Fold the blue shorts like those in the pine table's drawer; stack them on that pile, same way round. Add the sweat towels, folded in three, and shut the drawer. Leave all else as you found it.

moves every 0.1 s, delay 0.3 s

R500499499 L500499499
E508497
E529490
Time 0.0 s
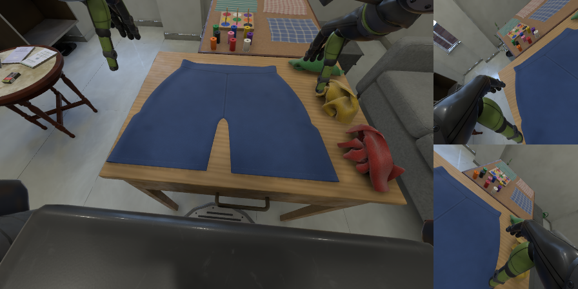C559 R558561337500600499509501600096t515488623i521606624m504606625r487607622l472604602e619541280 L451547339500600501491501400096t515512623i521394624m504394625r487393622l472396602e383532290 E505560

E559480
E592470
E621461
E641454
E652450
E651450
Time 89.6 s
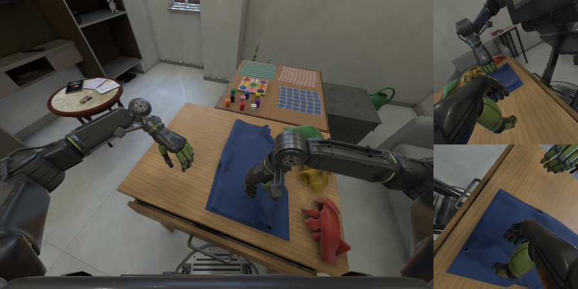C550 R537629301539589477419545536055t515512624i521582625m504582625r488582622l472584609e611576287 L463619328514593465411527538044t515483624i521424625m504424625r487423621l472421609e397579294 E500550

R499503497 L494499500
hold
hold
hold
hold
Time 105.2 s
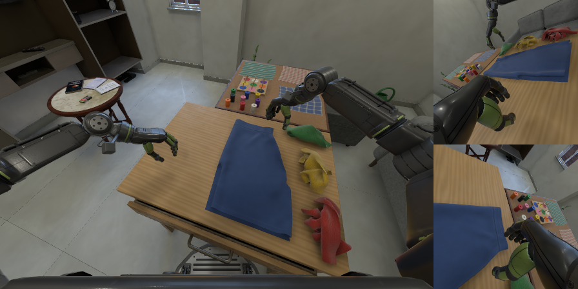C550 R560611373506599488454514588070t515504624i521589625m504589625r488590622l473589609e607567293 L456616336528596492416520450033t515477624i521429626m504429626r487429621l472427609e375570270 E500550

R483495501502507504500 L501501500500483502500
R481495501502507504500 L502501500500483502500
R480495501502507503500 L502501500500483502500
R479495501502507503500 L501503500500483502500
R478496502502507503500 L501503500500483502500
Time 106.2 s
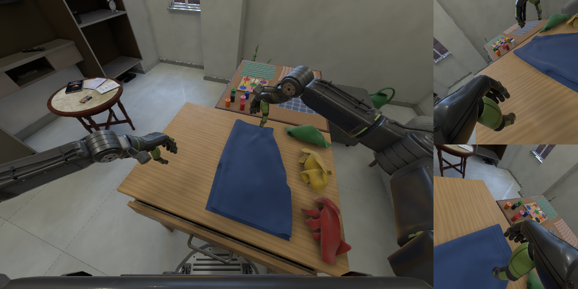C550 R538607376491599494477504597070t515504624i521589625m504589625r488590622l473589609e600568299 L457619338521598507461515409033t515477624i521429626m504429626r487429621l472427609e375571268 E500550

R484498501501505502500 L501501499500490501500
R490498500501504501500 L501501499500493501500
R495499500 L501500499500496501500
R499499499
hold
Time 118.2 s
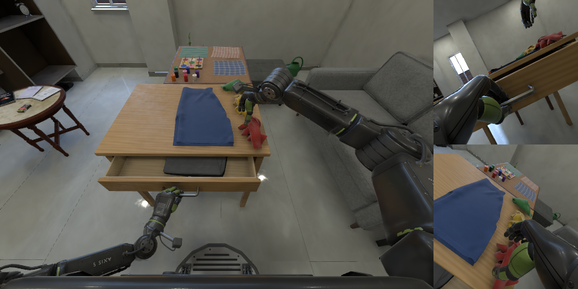C550 R527606377486599498488500599070t515504624i521589625m504589625r488590622l473589609e594569303 L461664318529571564499567426000t515460623i520446625m504451623r487451622l472446609e388607239 E500550

L499494480
L499494480
L499494481
L499494480
L499494480
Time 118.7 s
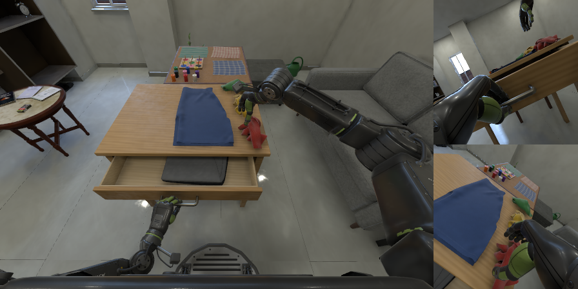C550 R527606377486599498488500599070t515504624i521589625m504589625r488590622l473589609e594569303 L461664307529571564499567426000t515460623i520446625m504451623r487451622l472446609e387606234 E500550

L499494479
L499494480
L499494480
L499494480
L499494479
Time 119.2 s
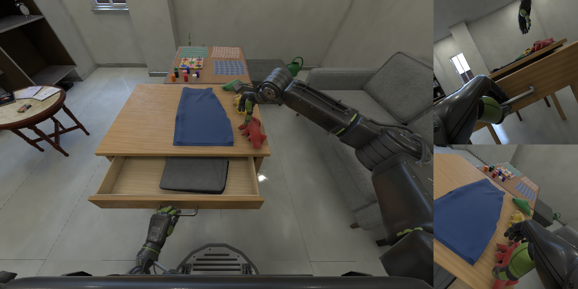C550 R527606377487599498488500599070t515504624i521589625m504589625r488590622l473589609e594570303 L461664298529571564499567426000t515460623i520446625m504451623r487451622l472446609e386605230 E500550

L499494479
L499494480
L499494482
L499494484
L499494487
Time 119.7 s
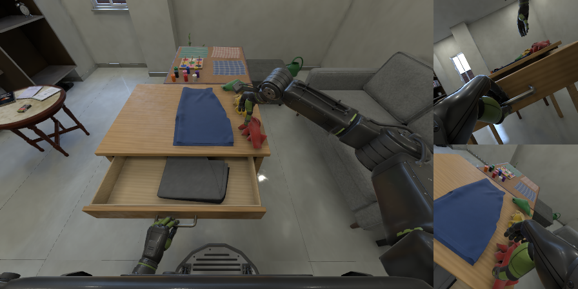C550 R527606377486599498488500599070t515504624i521589625m504589625r488590622l473589609e594570303 L461664288529571564499567426000t515460623i520446625m504451623r487451622l472446609e385603226 E500550

L499494491
L499494494
hold
hold
hold
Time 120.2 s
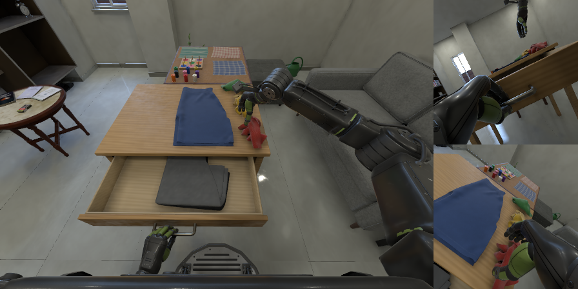C550 R527606377486599498488500599070t515504624i521589625m504589625r488590622l473589609e594570303 L461664283529571564499567426000t515460623i520446625m504451623r487451622l472446609e385603224 E500550

L499494497
L499494495
L499494494
L499494493
L499494493
L499494493
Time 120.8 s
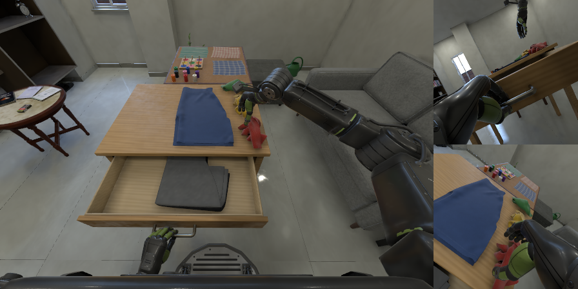C550 R527606377486599498488500599070t515504624i521589625m504589625r488590622l473589609e594570303 L461664282529571564499567426000t515460623i520446625m504451623r487451622l472446609e385603224 E500550

L499494493
L499494493
L499494493
L499494493
L499494493
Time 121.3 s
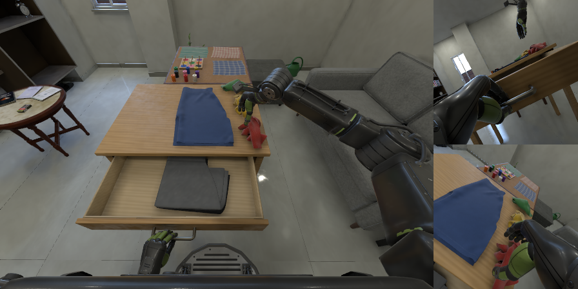C550 R527606377486599498488500599070t515504624i521589625m504589625r488590622l473589609e594570303 L461664279529571564499567426000t515460623i520446625m504451623r487451622l472446609e385603223 E500550

L499494493
L499494493
L499494493
L499494492
L499494490
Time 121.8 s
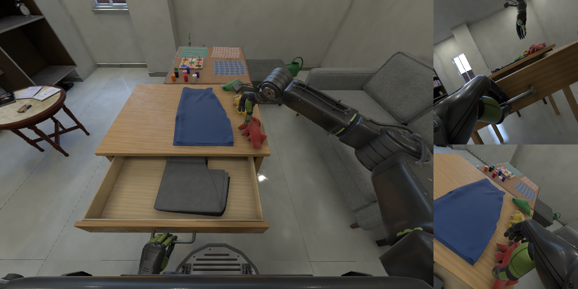C550 R527606377486599498488500599070t515504624i521589625m504589625r488590622l473589609e594570303 L461664277529571564499567426000t515460623i520446625m504451623r487451622l472446609e385602222 E500550

L500499499500500500500
Lr501505498
hold
hold
Lm501503498r500501500l500502499
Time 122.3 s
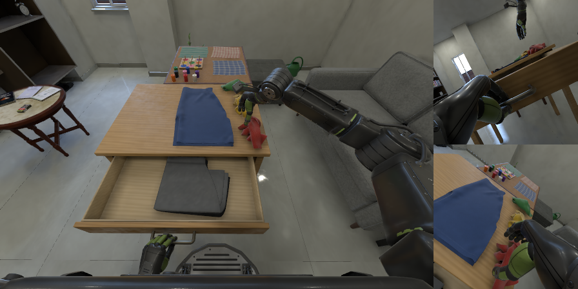C550 R527606377486599498488500599070t515504624i521589625m504589625r488590622l473589609e594570303 L461665277529571564499568426000t515459623i520446625m504451623r488452621l472446609e386603222 E500550

hold
L500499499
Li500519491r500499500
hold
hold
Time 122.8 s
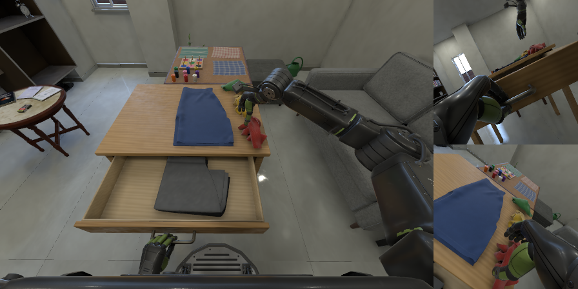C550 R527606377486599498488500599070t515504624i521589625m504589625r488590622l473589609e594570303 L461665278529571564499567426000t515459623i520446625m505451623r488454621l472446609e386603222 E500550

Lt503475488i500516493m500502499r500501499l501501500
Lt501490497i501506498m500501500r500501500
Lt500501500i501499500m500499500r500499500l500499500
Lt500503500i501497500m500497500r500496500l501499499
Lt500504500i500495500m500495500r500494500
Lt500516500i500486500m500486501r499478501l499486500
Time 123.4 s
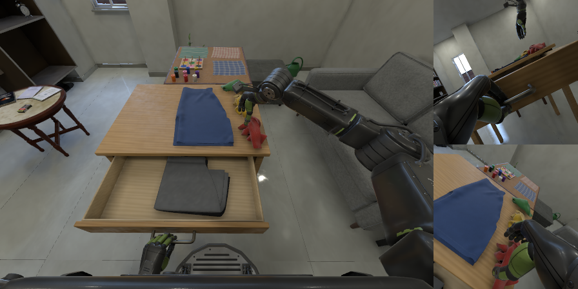C550 R527606378487599498488500599070t515504624i521589625m504589625r488590622l473589609e594570303 L461665278529571564499567426000t515461623i519445625m505451623r488453621l472446609e386603222 E500550

Lt500521500i501484500m500482502r500480501l499479500
Lt500514501i501488500m499485502r500487500l500486501
Lt500504500i501495500m499491501r500493500l501492500
Li501499500m499494501r500495500
Lt500499500m499494501
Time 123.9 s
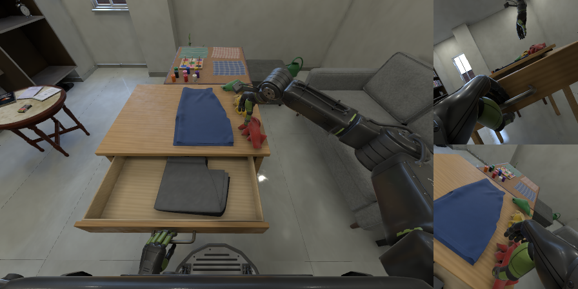C550 R527606378486599498488500599070t515504624i521589625m504589625r488590622l473589609e594570303 L461665277529571564499567426035t515480624i520428625m505433624r487431621l472427609e386603222 E500550

Lm500494501
Lm500494501r500498500
Lm500494501
hold
Lm500494501r500501500
Lr500501500
hold
L500498500m499495501
